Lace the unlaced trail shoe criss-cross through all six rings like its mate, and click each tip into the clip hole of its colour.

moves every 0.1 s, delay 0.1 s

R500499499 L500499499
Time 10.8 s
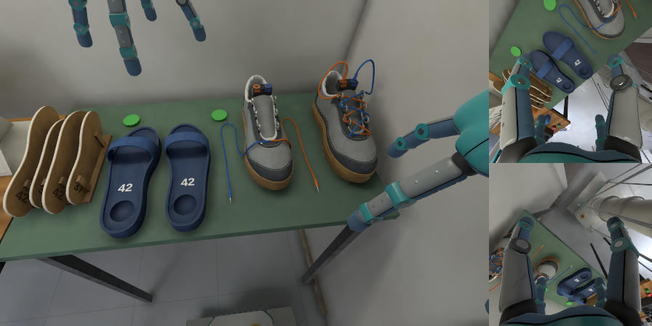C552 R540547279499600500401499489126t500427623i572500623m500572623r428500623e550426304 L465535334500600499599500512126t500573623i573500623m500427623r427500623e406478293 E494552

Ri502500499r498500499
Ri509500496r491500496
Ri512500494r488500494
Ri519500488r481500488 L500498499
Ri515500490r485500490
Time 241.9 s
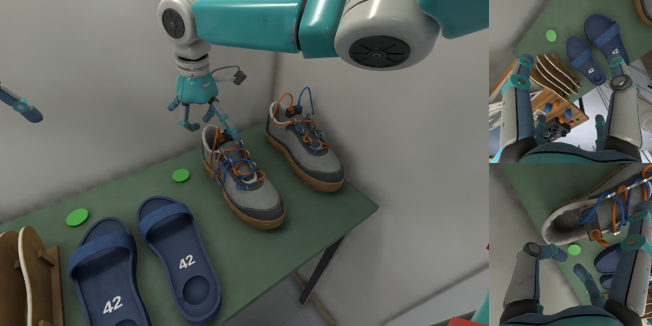C544 R474577366498600503444502417017t500485611i597500608m500515611r406500610e536513327 L421537303500600499580500559126t500573623i573500623m500427623r427500623e391480238 E464544

hold
hold
Rr498500498
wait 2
R507500502498508498500r498500498
R513501504496515497500
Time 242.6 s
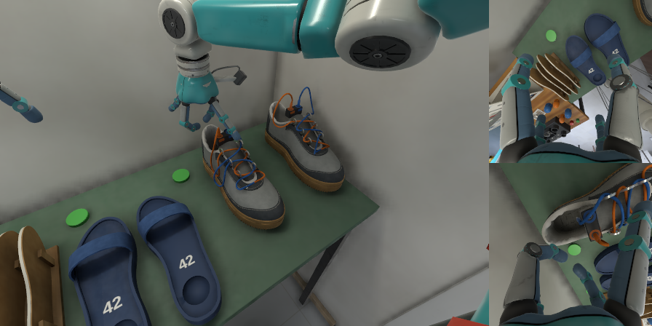C544 R474577366498600503443502418016t500485611i596500609m500515611r407500612e537513327 L421537303500600499580500559126t500573623i573500623m500427623r427500623e391480238 E464544

R515503505495518496500
R515505504495518496500r498500498
R513508502496518496500r496500496
R511511500496517496500
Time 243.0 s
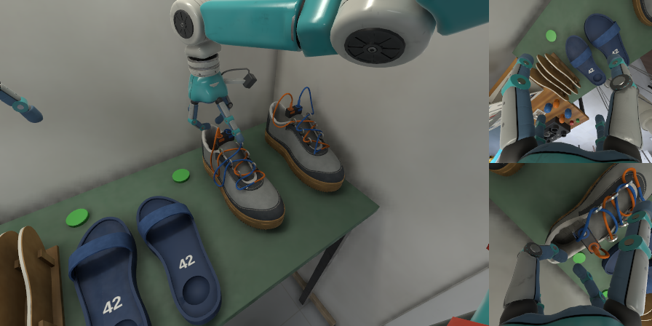C544 R481580368504600495423500436016t500485611i596500609m500515611r408500613e535512327 L421537303500600499580500559126t500573623i573500623m500427623r427500623e391480237 E464544

R509514498497513497500
R507515496498508498500
R506515495499504499500
R504513495
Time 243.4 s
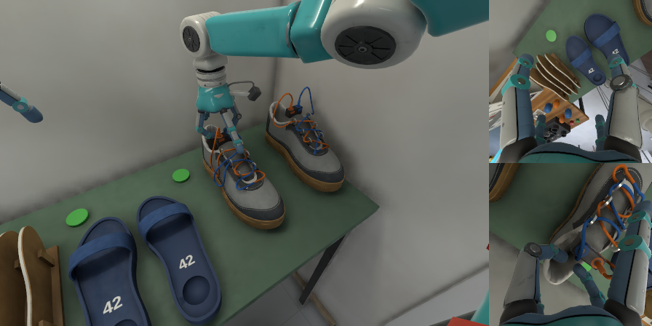C544 R484586367507599490414501450016t500485611i596500609m500515611r408500612e532512326 L421537303500600499580500559126t500573623i573500623m500427623r427500623e391480238 E464544

R503508496
hold
hold
hold
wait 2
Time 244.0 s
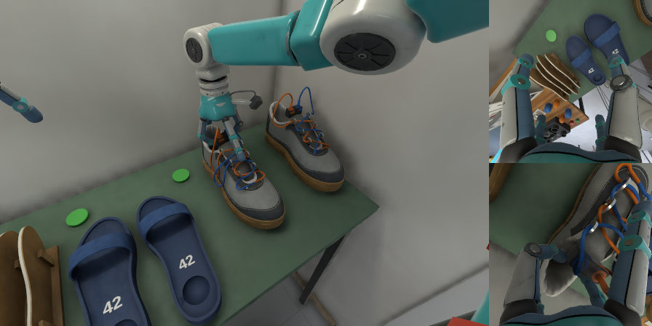C544 R485590366507599490413501450016t500485611i596500609m500515611r408500612e532513325 L421537303500600499580500559126t500573623i573500623m500427623r427500623e391480238 E464544

hold
R502498498
R503499497
R504500497
R503499496
hold
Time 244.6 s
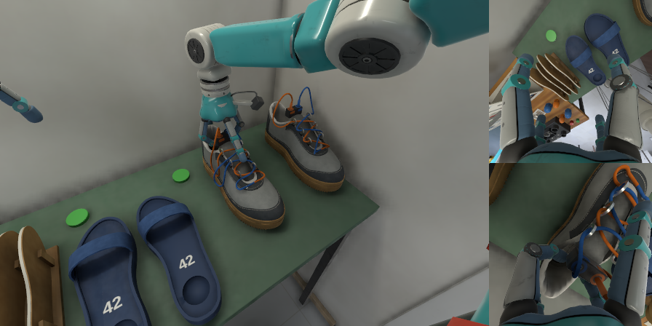C544 R486590365507599490413501450016t500485611i596500609m500515611r408500612e534514325 L421537303500600499580500559126t500573623i573500623m500427623r427500623e391480238 E464544

hold
hold
Rt500505500m500495500
hold
Rt500505500m500495500
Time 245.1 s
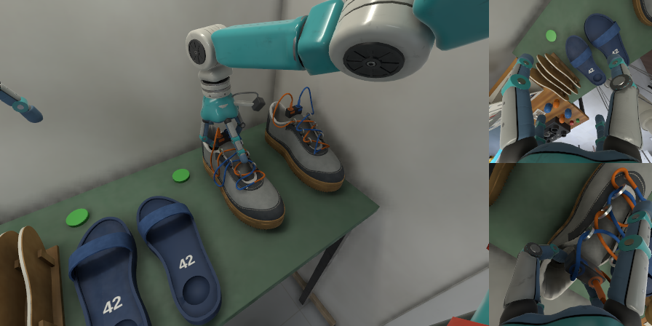C544 R486590365507599490413501450014t500486611i596500609m500514611r408500612e535515325 L421537303500600499580500559126t500573623i573500623m500427623r427500623e391480238 E464544

Rt500505500m500494500
Rt500505500m500494500
Rt500501500m500498499
Rt500502498m500496496r497500497
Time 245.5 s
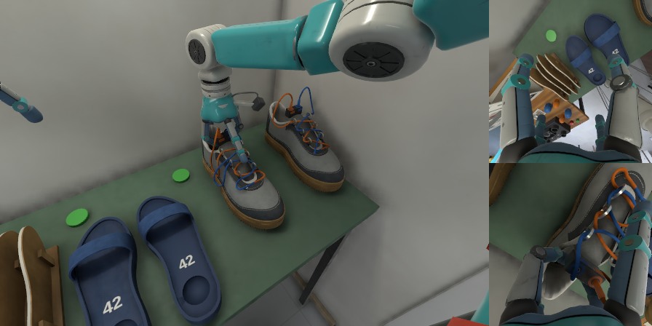C544 R486590365507599490413501450003t500492612i596500609m500509613r408500612e535515325 L421537303500600499580500559126t500573623i573500623m500427623r427500623e391480238 E464544

Rt500504496i497500503m500492493r499500499
R500497501t500505495i494500505m500492493r502500502
R498495503t500505496i494500505r504500503
R498494503i494500504m500492495r504500503
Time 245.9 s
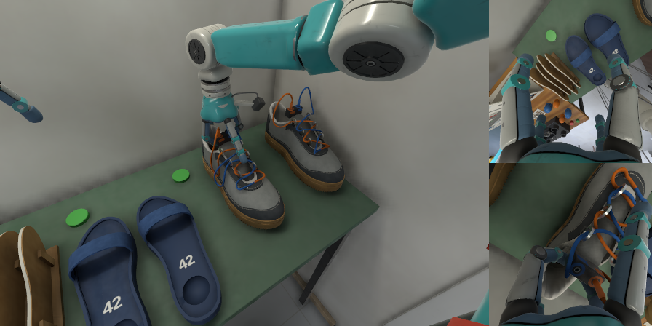C544 R486590365507599490413501450002t500492611i594500611m500508611r409500613e535515325 L421537303500600499580500559126t500573623i573500623m500427623r427500623e391480238 E464544

Ri495500504r504500503
Ri494500504r504500503
hold
Ri495500503r502500501
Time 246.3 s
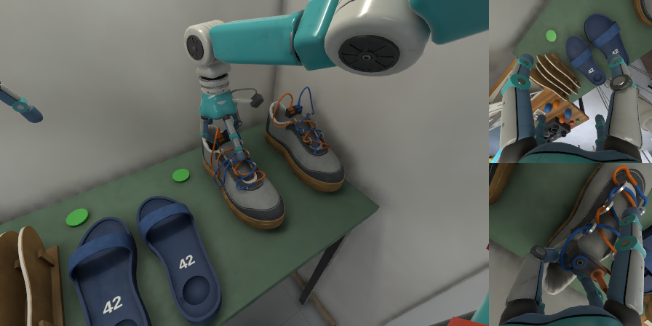C544 R486589366507599490413501450002t500493611i588500616m500508611r414500617e534513325 L421537303500600499580500559126t500573623i573500623m500427623r427500623e391480238 E464544

Ri495500503
R500493500t500509494i497500502m500486490r498500499
R500485500t500513489i497500501m500481483
R500480500501498501500i498500501r496500498
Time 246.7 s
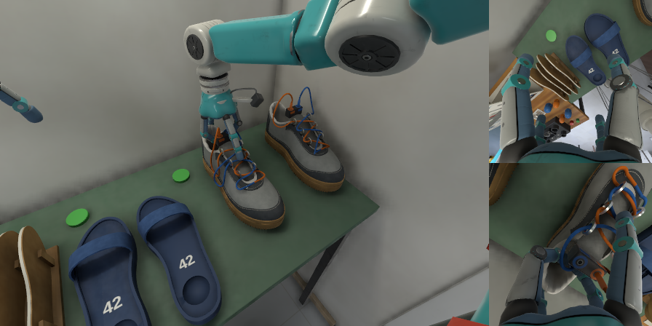C544 R486588366507599490413501450002t500493611i582500619m500508611r418500620e534513325 L421537303500600499580500559126t500573623i573500623m500427623r427500623e391480238 E464544

R501478499502496502500i498500501m500480482
R502477498504494503500i496500502r499500500
R503476498504493503500t500513489i497500501
R504477497504493504500
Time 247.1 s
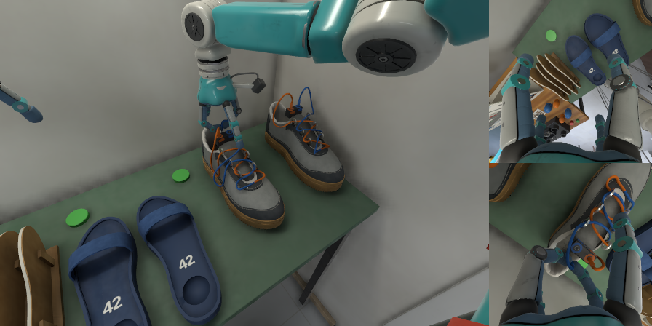C544 R485579366505600494416501446001t500493611i579500620m500508611r415500617e541515327 L421537303500600499580500559126t500573623i573500623m500427623r427500623e391480238 E464544

R504477496505492504500i498500501
R504484496503494502500
R502493497501498501500
R500498499
